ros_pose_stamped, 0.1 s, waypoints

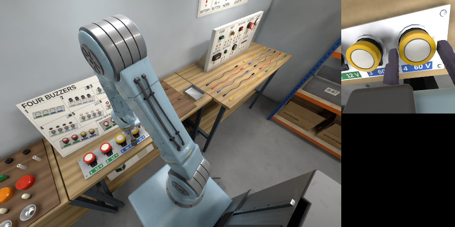R 432 57 851, 24 1 -97, 1 -100 -1, 54. Base. Camera -1 135 1466, 49 -41 -77, -65 -76 0
pose: {position: {x: 0.4321, y: 0.0566, z: 0.8510}, orientation: {x: -0.992, y: -0.003, z: -0.122, w: 0.003}}
gripper: {position: 0.0537}
base: {forward: 0.0000, left: 0.0000, turn_left: 0.000}

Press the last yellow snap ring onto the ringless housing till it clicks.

pose: {position: {x: 0.4275, y: 0.0596, z: 0.8812}, orientation: {x: -0.992, y: -0.003, z: -0.128, w: 0.005}}
base: {forward: -0.0001, left: -0.0003, turn_left: 0.000}
